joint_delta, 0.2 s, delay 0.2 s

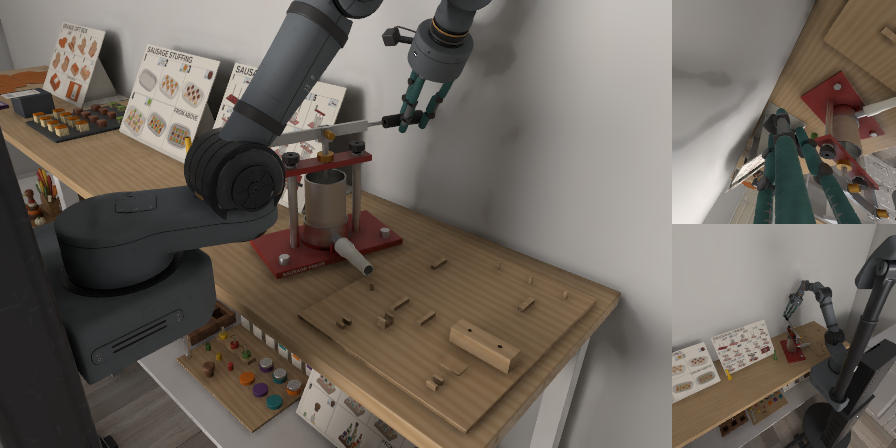R joints 27 -18 31 70 6 86 -23, 669 -2 242, 20 46 -86, -28 -82 -50, 37. Torso joints 765. Base. Camera -152 -612 546, 62 62 -47, 71 -71 0

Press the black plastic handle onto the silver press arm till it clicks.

R503494484527506488501463
